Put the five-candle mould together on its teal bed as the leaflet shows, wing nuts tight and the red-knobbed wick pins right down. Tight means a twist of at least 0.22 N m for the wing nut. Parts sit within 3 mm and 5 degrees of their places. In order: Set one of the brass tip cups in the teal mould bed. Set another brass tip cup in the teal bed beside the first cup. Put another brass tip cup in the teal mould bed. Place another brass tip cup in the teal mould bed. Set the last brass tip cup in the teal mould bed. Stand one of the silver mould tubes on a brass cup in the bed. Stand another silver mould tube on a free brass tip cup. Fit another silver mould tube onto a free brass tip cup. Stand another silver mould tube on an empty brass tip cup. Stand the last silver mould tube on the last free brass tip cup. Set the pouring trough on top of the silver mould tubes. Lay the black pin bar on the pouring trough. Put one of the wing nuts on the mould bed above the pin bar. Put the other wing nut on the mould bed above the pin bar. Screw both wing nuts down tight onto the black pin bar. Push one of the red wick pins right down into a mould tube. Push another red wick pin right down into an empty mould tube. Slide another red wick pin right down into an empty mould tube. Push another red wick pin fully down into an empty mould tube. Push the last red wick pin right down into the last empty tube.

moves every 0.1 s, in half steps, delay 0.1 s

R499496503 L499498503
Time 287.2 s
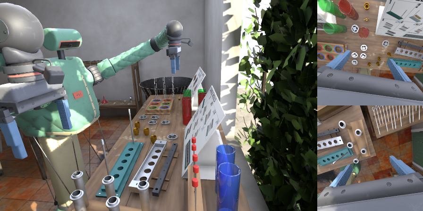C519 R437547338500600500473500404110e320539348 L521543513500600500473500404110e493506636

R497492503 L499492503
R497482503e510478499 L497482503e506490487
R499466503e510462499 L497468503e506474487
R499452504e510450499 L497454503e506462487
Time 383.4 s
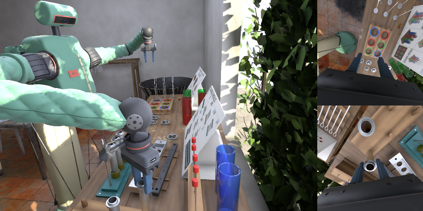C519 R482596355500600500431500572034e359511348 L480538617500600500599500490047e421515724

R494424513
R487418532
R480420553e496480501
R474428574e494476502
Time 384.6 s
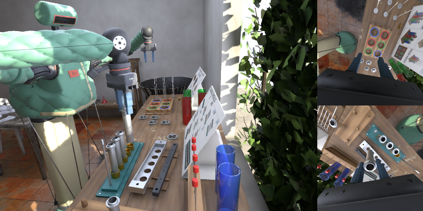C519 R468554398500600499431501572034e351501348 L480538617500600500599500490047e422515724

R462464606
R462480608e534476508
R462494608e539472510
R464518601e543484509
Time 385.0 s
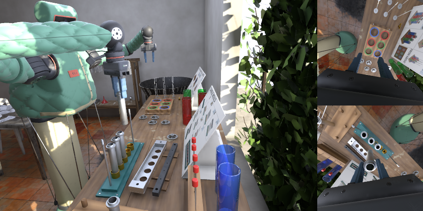C519 R460548420500600499431501572034e355496349 L480538617500600500599500490047e422515724

R469546589e547494509
R479578558e542512505
R489600529e532528500
R494612508e527536499
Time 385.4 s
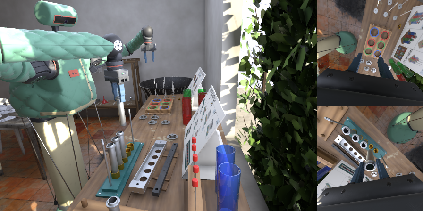C519 R455560436500600499431500572034e362495351 L480539617500600500599500489047e422515724

R496606499e523536499
R497584499e521528499
R496558499e517520501
R496534501
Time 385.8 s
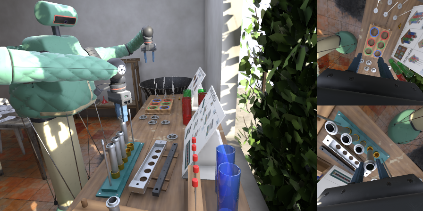C519 R455581437500600500431500572034e366502350 L480539617500600500599500490047e422515724

R498516501
R497506499
R497500499
hold
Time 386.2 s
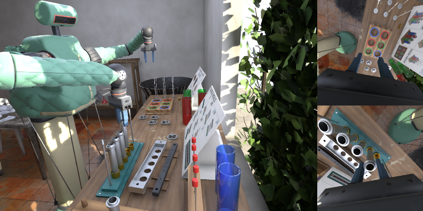C519 R455585437500600500431500572034e366504350 L480539617500600500599500490047e421515724

hold
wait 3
R497510499
R497522499
R497530499
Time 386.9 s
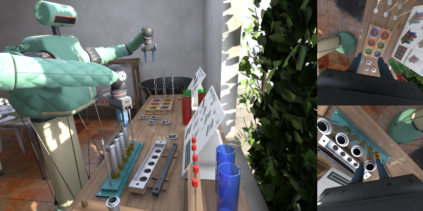C519 R455586437500600500431500572034e367504350 L480539617500600500599500490047e421515724

R499528498
R497522499
R497514499
R497506499
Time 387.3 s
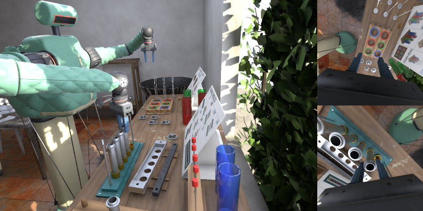C519 R455592437500600500431500572034e368507350 L480539617500600500599500490047e422515724

R498500501
hold
hold
R497500499502500499514
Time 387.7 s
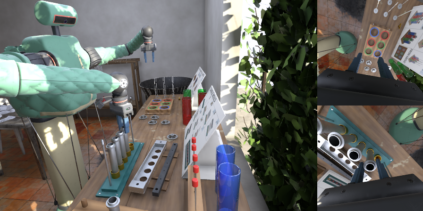C519 R455593437500600500431500572034e368507350 L480539617500600500599500490047e421515724

hold
hold
hold
hold
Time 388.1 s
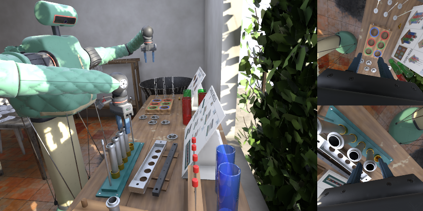C519 R455593437500600500431500572048e368507350 L480539617500600500599500490047e422515724

hold
R497480499
R499460496e498482501
R499438479e483478499
R501430458500500500510e467482496
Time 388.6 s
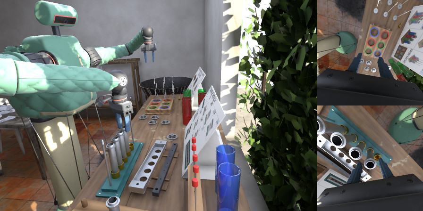C519 R455591437500600500431500572048e367506350 L480539617500600500599500490047e421515724

R504440429
R506460405
R506472392
R508472392
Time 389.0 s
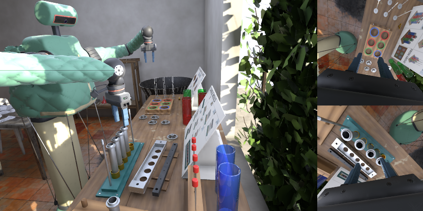C519 R456578423500600501431500572058e355505348 L480539617500600500599500490047e421515724

R508474398498500501500e463502498
R508472398e468500498
R508474398e470504498
R507478396e478506499
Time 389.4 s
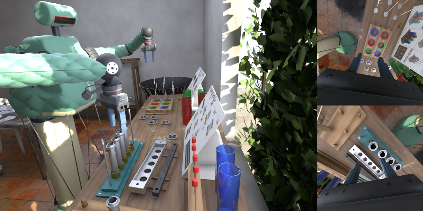C519 R458572400500600501431500572058e344507347 L480539617500600500599500490047e422515724

R509490394e485508499
R509504396e491508499
R508522398e496506499
R507534401
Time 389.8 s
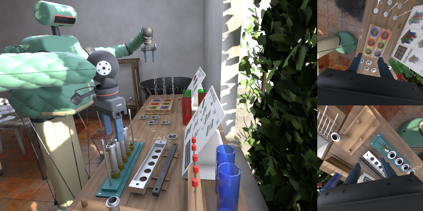C519 R460570378500600501431499572058e338509347 L480538617500600500599500490047e422515724

R507538403
R508538404
R507538409
R505536420
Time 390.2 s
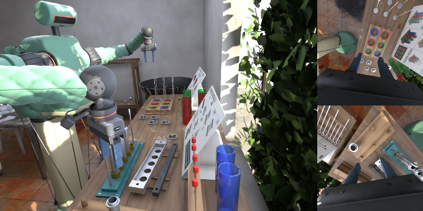C519 R463579356500600501431499572058e337511347 L480538617500600500599500490047e422515724

R504532442
R502526461
R500516481
R499510496
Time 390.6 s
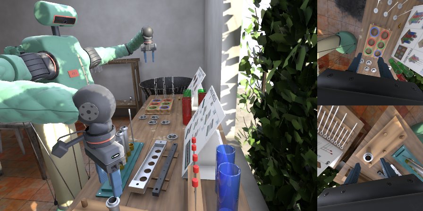C519 R464586342500600501431499572058e338513346 L480538617500600500599500490047e422515724

R499502503
R499498503
hold
hold
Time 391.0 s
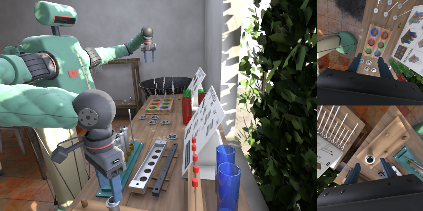C519 R464588342500600500431500572058e338513346 L480538617500600500599500490047e422515724

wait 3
R499494503
hold
R499496503
hold
hold
R499514503e517494501
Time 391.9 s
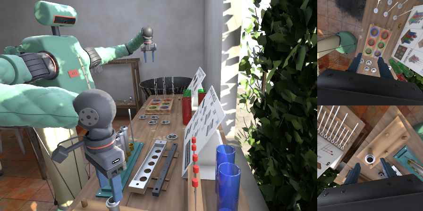C519 R464588342500600500431500572058e338513346 L480538617500600500599500490047e422515724

R499532503
R499540503
R499540503
R498530501
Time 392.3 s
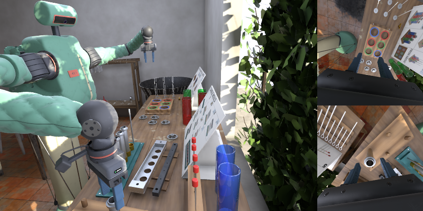C519 R464595342500600500431500572058e340514346 L480538617500600500599500490047e422515724

R498516501
R499504503
hold
hold
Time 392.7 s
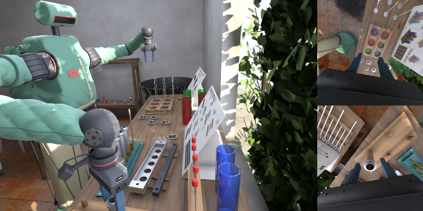C519 R464599342500600500431500572058e341515346 L480538617500600500599500490047e422515724

R498496501500500500465
R498496501
hold
hold
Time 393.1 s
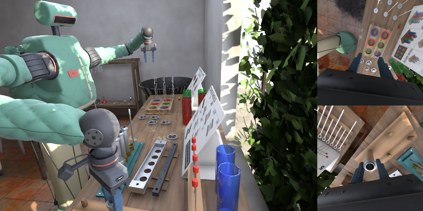C519 R464599342500600500431500572035e341515346 L480538617500600500599500490047e422515724

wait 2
R499478503
R499458503
R497438509
R496428520
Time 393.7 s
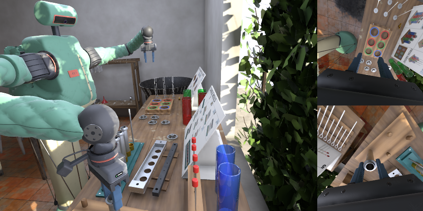C519 R464595342500600500431500572034e340514346 L480538617500600500599500490047e422515724

R496428550e503482501
R493434580e503478501
R492438596
R493440597
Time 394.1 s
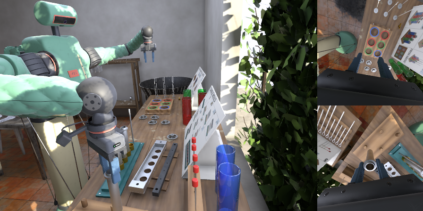C519 R463581352500600500431500572034e337511347 L480538617500600500599500490047e421515724

R492442596
R491440600
R491442598
R491442600e530476502
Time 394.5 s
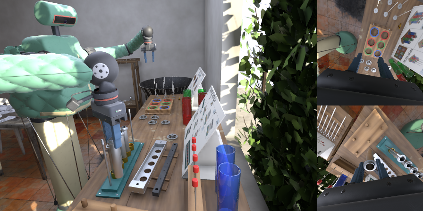C519 R462569372500600500431500572034e338509347 L480538617500600500599500490047e422515724

R491446600e530470502
R492450602e537466504
R491456604
R491462606
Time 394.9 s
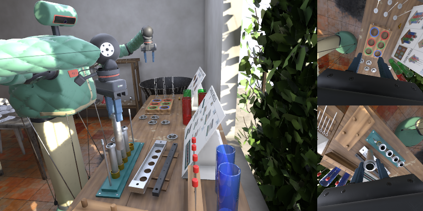C519 R461558393500600500431500572034e343504347 L480538617500600500599500490047e422515724

R491470606
R490472609e558466510
R491472611e563462512
R490474609e569462517
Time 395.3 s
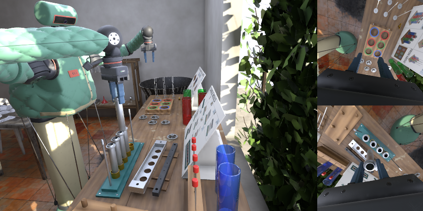C519 R459551416500600500431500572034e352498349 L480538617500600500599500490047e422515724

R490480609e572460520
R491488604e575462523
R492522589e572480520
R493562568e564502514
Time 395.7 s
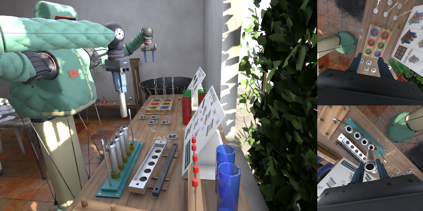C519 R458547439500600499431500572034e366489353 L480539617500600500599500490047e422515724

R495592535e546524506
R496604512e534538501
R495606497e525542498
R497598497e525538500
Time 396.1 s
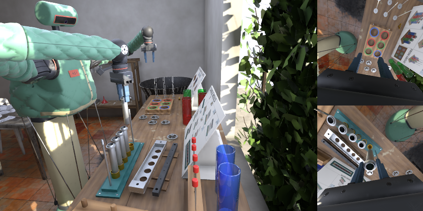C519 R457565449499600500431500572034e375493354 L480539617500600500599500489047e422515724

R497578499
R498554501
R497532499
R496514499
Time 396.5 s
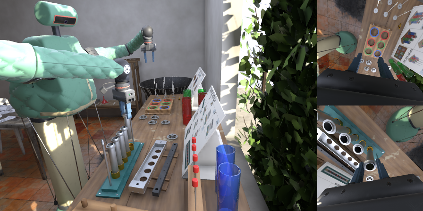C519 R457581449500600500431500572034e379500354 L480539617500600500599500490047e421515724

R497504499
R497500499
hold
hold
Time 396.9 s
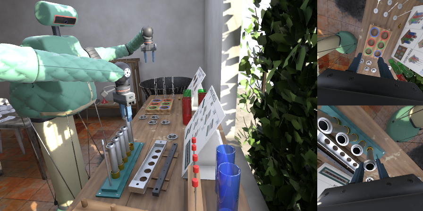C519 R457585449500600500431500572034e379501354 L480539617500600500599500490047e421515724

hold
R497498497
R496498495
hold
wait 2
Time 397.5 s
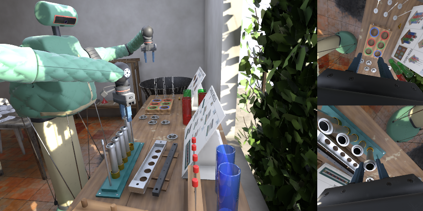C519 R457585448500600500431500572034e378501354 L480539617500600500599500490047e422515724

R497498499
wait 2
R497510499
R497522499
R497530499
R497528499e516508505
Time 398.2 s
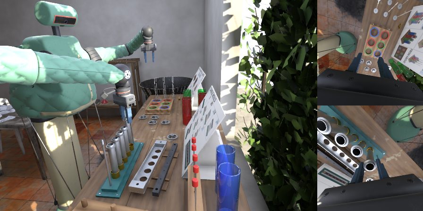C519 R457587449500600500431500572034e379502354 L480539617500600500599500490047e422515724

R497524499
R497516499
hold
R497500499
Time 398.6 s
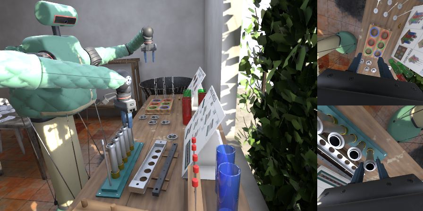C519 R457593449500600500431500572034e381504354 L480539617500600500599500490047e421515724

hold
hold
R497500499500500500514
hold
hold
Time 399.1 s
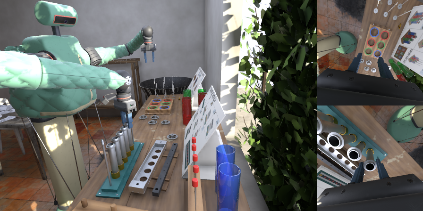C519 R457593449500600500431500572038e381504354 L480539617500600500599500490047e422515724

hold
hold
hold
R497480499
R499458496500498500500
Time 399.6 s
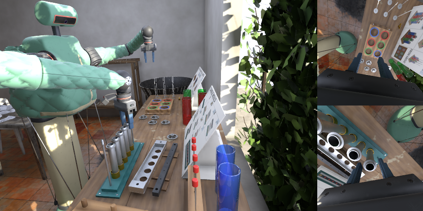C519 R457593449500600500431500572048e381504354 L480539617500600500599500490047e421515724

R508436478500492500500
R519426456500486500520e473476496
R535446427500476500500e465486491
R545476409502468499500e470502491
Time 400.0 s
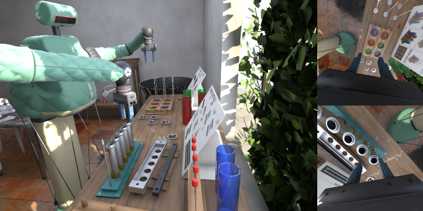C519 R459582444500600500427500568048e376500353 L480539617500600500599500490047e422515724

R551502401500466500500e480514492
R552516398500466500500e490514495
R545540409500468500500e501522497
R538558420499472498500e511526501
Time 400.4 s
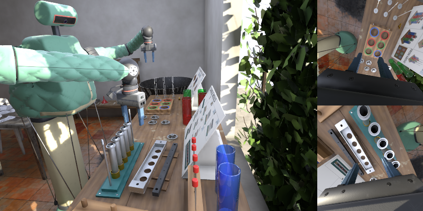C519 R470580424500600501413499549068e369502351 L480539617500600500599500490047e422515724

R531574435497478499500e517526501
R523580450497482499500e524528502
R516570465499488498500e522522503
R509550478499492498500
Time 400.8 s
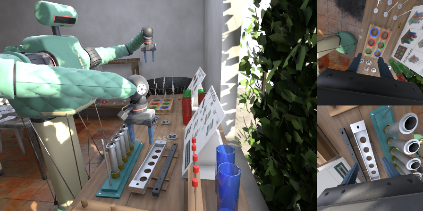C519 R478595410499600500405499532068e370507351 L480538617500600500599500490047e421515724

R504532488
R501514497
R498506501
hold
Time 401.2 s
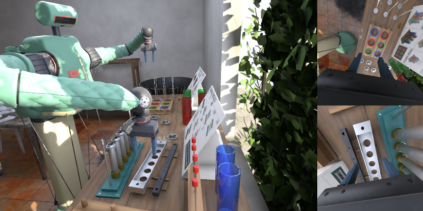C519 R479603406500600500404500529068e372510351 L480538617500600500599500489047e421515724

R497498499
hold
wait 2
R502508512
R507520527
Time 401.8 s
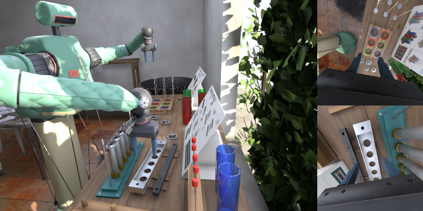C519 R479604406500600500404500529068e372510351 L480539617500600500599500490047e421515724

R511532539
R515538544
R513546540
R508552529500498500500e547516514
